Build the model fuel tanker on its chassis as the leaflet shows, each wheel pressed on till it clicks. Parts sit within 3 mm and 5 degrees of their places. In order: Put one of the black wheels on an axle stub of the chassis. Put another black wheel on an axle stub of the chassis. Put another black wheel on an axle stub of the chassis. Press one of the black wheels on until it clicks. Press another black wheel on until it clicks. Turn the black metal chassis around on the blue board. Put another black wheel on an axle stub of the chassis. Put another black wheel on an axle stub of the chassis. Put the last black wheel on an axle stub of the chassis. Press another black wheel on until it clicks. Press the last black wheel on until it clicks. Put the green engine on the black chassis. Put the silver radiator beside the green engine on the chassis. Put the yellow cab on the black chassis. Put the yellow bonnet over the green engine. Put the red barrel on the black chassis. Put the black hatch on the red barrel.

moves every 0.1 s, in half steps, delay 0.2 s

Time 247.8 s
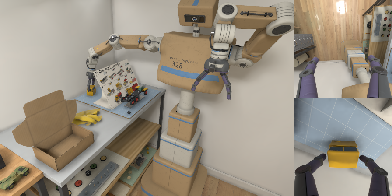C526 R379653591484599501494500400087t500448646i500552647e440555584 L565576420500600500413500549126t500575646i500426647e619504429

hold
Rt500508500i500495500
hold
Rt500506500i500495500
Rt500501500i500495500
Ri500495500
Ri500495500
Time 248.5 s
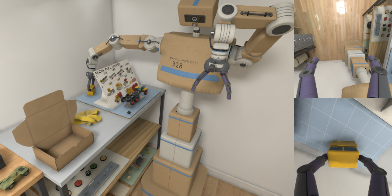C526 R379653591484599501494500400075t500455646i500547647e440555584 L565576420500600500413500549126t500575646i500426647e618504429

Rt500502500i500495500
Rt500504500i500499500
Rt500501500i500499500
Rt500507500i500489499
Rt500513499i500478497
Rt500518498i500473495
hold
Rt500519497i500473495
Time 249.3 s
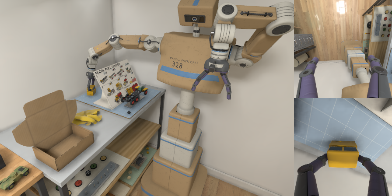C526 R379653591484599501494500400068t500456646i500541646e440555585 L565576420500600500413500549126t500575646i500426647e618504429

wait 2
R505482502
R507466501
R507446501
R505428502
R504410500
